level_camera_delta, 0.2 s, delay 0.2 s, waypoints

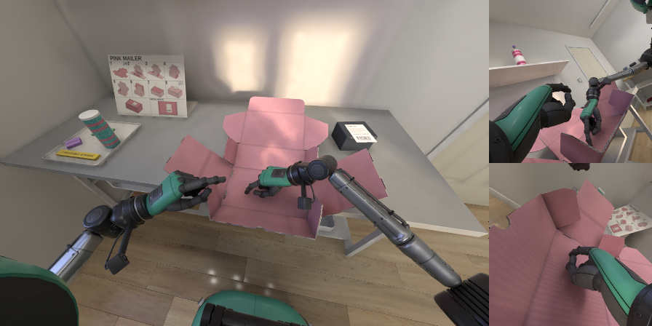R 57 481 297, -12 99 5, -92 -13 38, 0, tips 33 78 94, 30 108 122, 5 40 64, -9 37 59, -22 38 54. L -94 348 219, 79 53 31, -46 85 -26, 0, tips 33 -78 95, 29 -111 121, 5 -40 64, -10 -37 59, -22 -38 55. Base. Head 10 38. Camera 1263, -2 73 68, 100 3 0

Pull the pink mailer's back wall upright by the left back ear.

R501504499500500499500t500500500i500496501m500500500r500500500l500500500 L493455571500532517500i500500500m500500500r500500501l500500500 B500501500
